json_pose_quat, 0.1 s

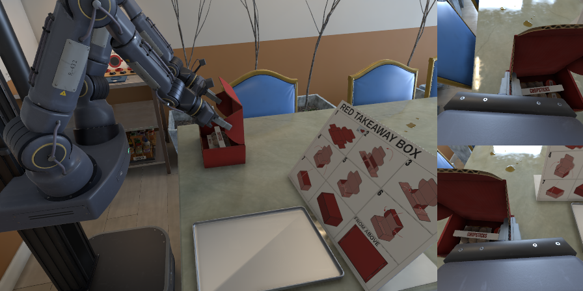R 539 0 169, 75 11 -65, 15 -99 1, 2. L 541 234 170, 75 -13 -65, -17 -99 -1, 2. Base. Camera 421 -770 571, 9 85 -52, 99 -14 -5
{"right": {"position": [0.539, 0.000, 0.169], "rotation": [0.028, -0.906, -0.071, -0.415], "gripper": 0.002}, "left": {"position": [0.541, 0.234, 0.170], "rotation": [0.033, 0.905, -0.080, 0.418], "gripper": 0.002}, "base": [0.000, 0.000, 0.000]}

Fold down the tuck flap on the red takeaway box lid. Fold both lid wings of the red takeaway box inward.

{"right": {"position": [0.534, 0.010, 0.166], "rotation": [0.002, -0.899, -0.002, -0.438], "gripper": 0.000}, "left": {"position": [0.537, 0.224, 0.166], "rotation": [0.009, 0.900, -0.004, 0.436], "gripper": 0.000}}
